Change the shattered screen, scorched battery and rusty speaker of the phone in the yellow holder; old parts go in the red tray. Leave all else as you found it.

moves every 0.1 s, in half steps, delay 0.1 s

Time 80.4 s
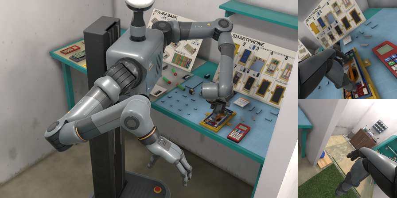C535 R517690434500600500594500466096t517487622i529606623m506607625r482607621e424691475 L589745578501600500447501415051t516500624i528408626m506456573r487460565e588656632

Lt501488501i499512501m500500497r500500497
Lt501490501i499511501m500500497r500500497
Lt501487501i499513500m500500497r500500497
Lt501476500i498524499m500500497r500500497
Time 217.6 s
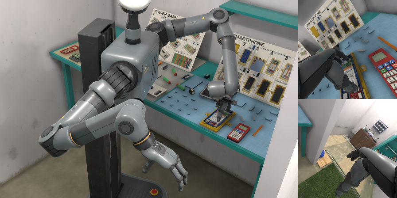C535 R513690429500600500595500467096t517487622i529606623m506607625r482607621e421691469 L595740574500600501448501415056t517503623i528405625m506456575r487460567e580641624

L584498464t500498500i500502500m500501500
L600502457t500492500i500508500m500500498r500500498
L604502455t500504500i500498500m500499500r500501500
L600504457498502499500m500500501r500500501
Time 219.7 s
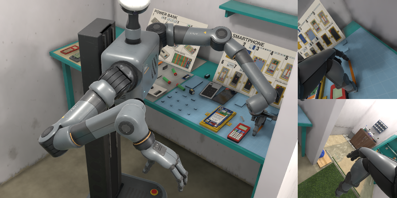C535 R513690429500600500595500467096t517487622i529606623m506607625r482607621e421691469 L635748560500600501447501415056t517503624i528405625m506456575r487459567e581656606

L497506501
hold
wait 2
Lt500496500i500505500
hold
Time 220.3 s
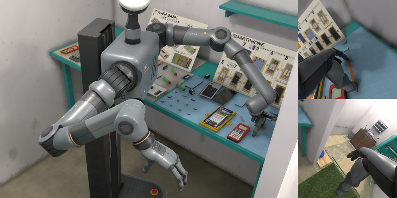C535 R513690429500600500595500467096t517487622i529606623m506607625r482607621e421691469 L635749560500600501447501415056t517503624i528405625m506456575r487459567e581657606

Lt500499500i500503500
Lt500491501i499509501m500500498r500500498
L496504502t501484501i499516501m500500497r500500497
Lt501481501i499518500m500500497r500500497
Lm500500497r500500497
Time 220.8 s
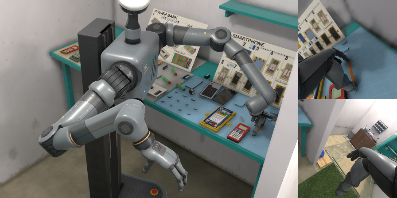C535 R513690429500600500594500467096t517487622i529606623m506607625r482607621e421691469 L635749560500600501447501415051t516500624i528409625m506456573r487459565e581656606

Lm500500497r500500497
Lm500500497r500500497
Lm500500497r500500497
hold
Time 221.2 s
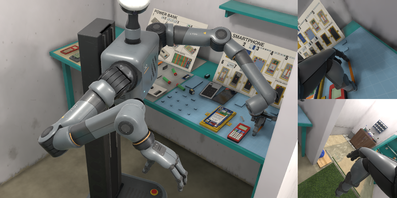C535 R513690429500600500595500467096t517487622i529606623m506607625r482607621e421691469 L635749560500600501447501415051t516500624i528409625m506456570r487459561e581656606

Lm500500497r500499497
hold
Li499516500m500500497r500499498
L496502502
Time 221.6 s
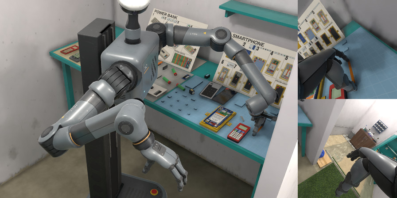C535 R513690429500600500595500467096t517487622i529606623m506607625r482607621e421691469 L635749560500600501447501415051t516500624i528409625m506456565r487458557e581656606

L496500502
L496498502i499517500m500499499r500499499
L496496502
L497492501
L496488500
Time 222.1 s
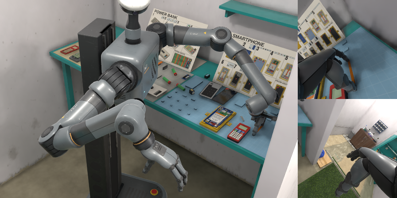C535 R513690429500600500594500467096t517487622i529606623m506607625r482607621e421691469 L635749560500600501447501415051t516500624i528409625m506456564r486457557e581656606

L496484500
L496480502
L496482502
hold
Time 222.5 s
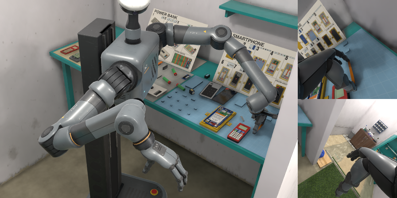C535 R513690429500600500595500467096t517487622i529606623m506607625r482607621e421691469 L635745560500600501447501415051t516500624i528409625m506455564r486457556e581654607

hold
hold
hold
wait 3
L492480505
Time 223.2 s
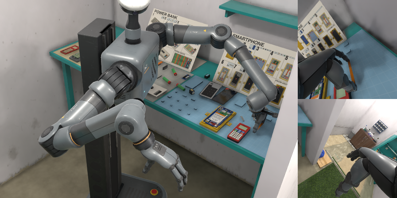C535 R513690429500600500595500467096t517487622i529606623m506607625r482607621e421691469 L635744560500600501447501415051t516500624i528409625m506455564r486457556e581653607

L481464508
L453470521
L421488534e499470529
L403498545e498474534
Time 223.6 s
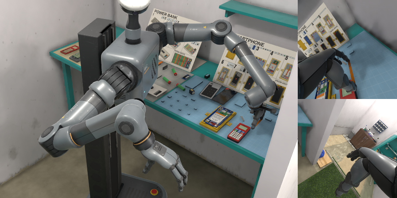C535 R513690429500600500595500467096t517487622i529606623m506607625r482607621e421691469 L630739562501600501447501415051t516500624i528409625m506455564r486457556e581648612

L395500547
L392500547
L392500545
L401502541502498501500
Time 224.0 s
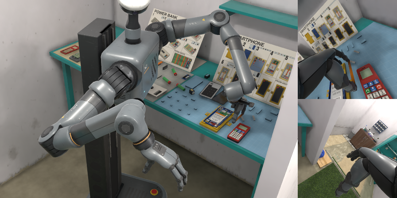C535 R513690429500600500595500467096t517487622i529606623m506607625r482607621e421691469 L606738572501600500447501415051t516500624i528409625m506455564r486457556e580640624

L415504537
L441516525
L467526513
L485522505
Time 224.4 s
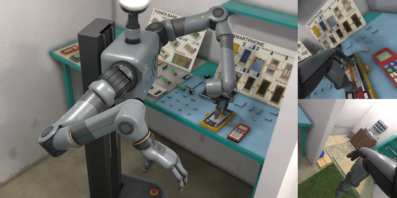C535 R513690429500600500595500467096t517487622i529606623m506607625r482607621e421691469 L591740578501600501448501415051t515500624i528409625m506455564r486457556e580640626

L495508501501500503500
L497502501
hold
hold
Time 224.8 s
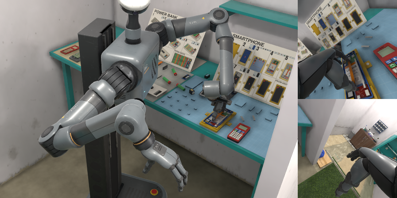C535 R514690429500600500595500467096t517487622i529606623m506607625r482607621e421691469 L590742579500600501448501415051t515500624i528409625m506455564r486457556e580641626

hold
hold
L498504499
L498508499
L498508499
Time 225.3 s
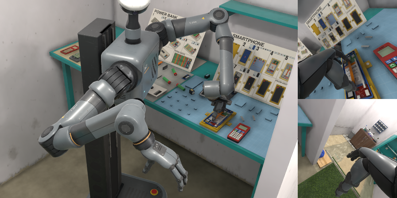C535 R513690429500600500595500467096t517487622i529606623m506607625r482607621e421691469 L590743579500600501448501415051t515500624i528409625m506455564r486457556e580642625

L497506501
L497506501
L497506501
L497504501
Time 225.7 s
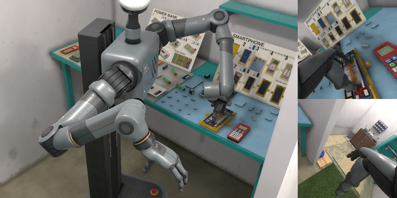C535 R513690429500600500595500467096t517487622i529606623m506607625r482607621e421691469 L590744579499600501448501415051t515500624i528409625m506455564r486457556e580642625

L497504501
L497504501
L497504501
hold
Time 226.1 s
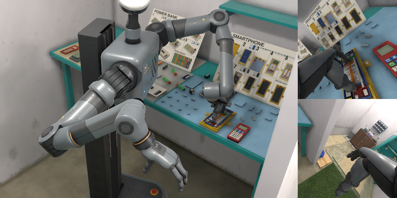C535 R513690429500600500595500467096t517487622i529606623m506607625r482607621e421691469 L590745579500600501448501415051t515500624i528409625m506455564r486457556e580643625

hold
L497506501
L497508501
L497512501
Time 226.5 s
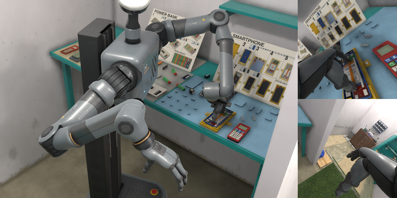C535 R513690429500600500595500467096t517487622i529606623m506607625r482607621e421691469 L590745579500600501448501415051t515500624i528409625m506455564r486457556e580643625

L497516501
L497520501500500500500
L497522501
hold
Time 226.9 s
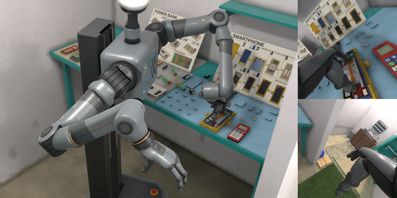C535 R513690429501600500595499467096t517487622i529606623m506607625r482607621e421691469 L590745578501600501448501415051t515500624i528409625m506455564r486457556e581643624

hold
hold
L499514502
L499508502
L499504502
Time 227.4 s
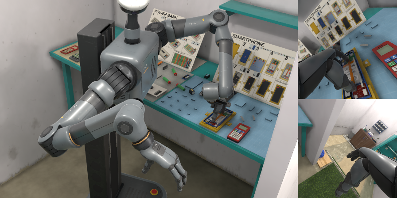C535 R513690429500600500595500467096t517487622i529606623m506607625r482607621e421691469 L590745578501600501448501415051t515500624i528409625m506455564r486457556e581643624

L499502502
Lt502488501i499512500m500500502r500501502
L497502501t502497501i500502501m500501507r500501505
Lt502502500i501496500m500500508r500503507
